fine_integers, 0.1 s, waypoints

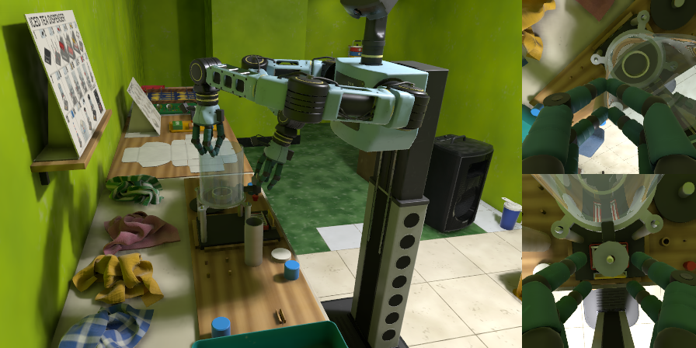R 368 -13 970, 37 -2 -93, -6 -100 0, 46, tips 19 -31 131, 19 31 131, -19 28 131, -19 -28 131. L 540 33 1099, 0 1 -100, -66 -75 -1, 0, tips 18 3 131, 19 -8 132, -19 -7 131, -19 5 131. Base. Camera 640 1082 1484, -21 -89 -40, -97 23 2
36780,-1324,96953,30701,-964,5975,4587,1887,-3088,13125,1857,3119,13127,-1857,2838,13089,-1857,-2846,13069,54014,3271,109873,-29360,11003,-20,0,1845,303,13103,1857,-828,13196,-1857,-660,13079,-1857,516,13051,0,0,0

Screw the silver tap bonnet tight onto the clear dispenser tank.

37152,-2846,96981,30023,11882,5799,4571,1887,-3118,13119,1857,3055,13128,-1857,3038,13089,-1857,-2973,13077,54034,3244,109719,-29403,10857,22,0,1864,-272,12833,1857,263,12727,-1857,31,12783,-1857,-203,12791,46,77,0
